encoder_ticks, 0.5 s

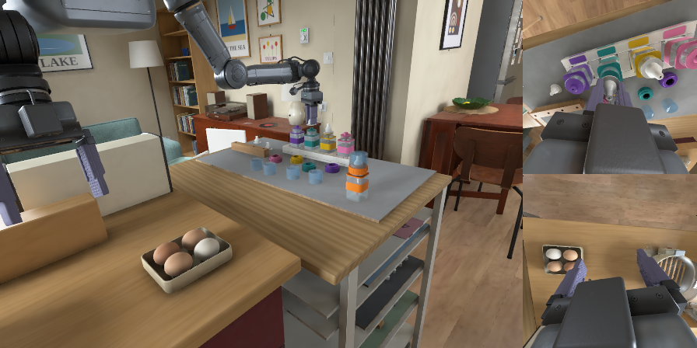R joints -11 -8 20 130 -12 -97 -10, 386 -342 279, 33 -9 -94, -2 -100 9, 94. L joints 12 20 68 71 -51 -95 33, 292 678 162, 0 0 -100, 78 -63 0, 24. Torso joints 714. Base. Camera 805 -491 436, -52 77 -37, 84 53 -7
1917,1953,2277,3531,1908,946,1934,94,2186,2271,2823,2855,1466,963,2419,24,714,0,0,2048

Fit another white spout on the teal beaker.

1917,1953,2277,3531,1908,946,1934,94,2172,2279,2803,2832,1479,994,2424,20,714,0,0,2048
